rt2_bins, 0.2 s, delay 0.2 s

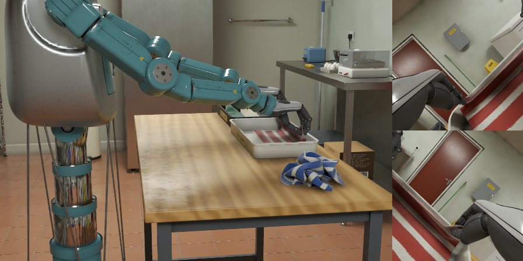R 714 -140 68, 46 8 -88, 88 8 47, 0, tips 13 45 122, 17 54 125, 4 54 124. L 730 137 71, 46 -9 -88, -87 12 -47, 0, tips 9 -51 121, 20 -39 121, 4 -56 128. Base. Camera 177 -1777 437, 12 97 -21, 99 -13 -1

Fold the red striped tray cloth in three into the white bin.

0 122 128 124 127 130 128 254 128 128 128 128 128 128 128 128 128 122 129 124 128 131 128 255 128 128 128 128 128 128 128 128 128 128 128 128
